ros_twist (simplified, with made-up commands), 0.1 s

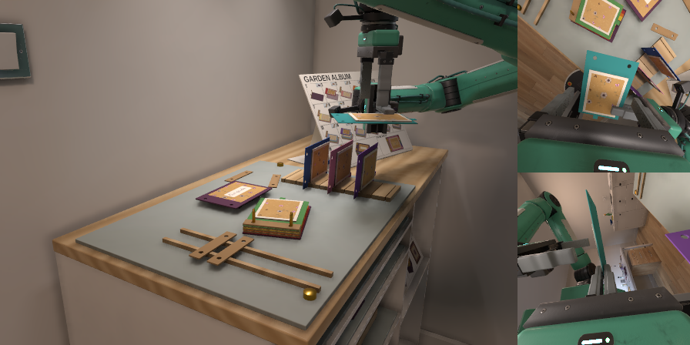R 401 97 204, -59 81 0, 1 0 -100, 4. L 413 155 248, 0 0 -100, 63 -78 0, 110. Base. Camera 94 936 335, 59 -76 -29, -79 -61 0

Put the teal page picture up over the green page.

right_twist: {linear: {x: 0.000, y: 0.000, z: 0.000}, angular: {x: 0.00, y: 0.00, z: 0.00}}
right_gripper: {position: 0.000}
left_twist: {linear: {x: -0.013, y: -0.011, z: -0.030}, angular: {x: 0.02, y: -0.03, z: -0.09}}
left_gripper: {position: 0.110}
cmd_vel: {linear: {x: 0.000, y: 0.000}, angular: {z: 0.00}}
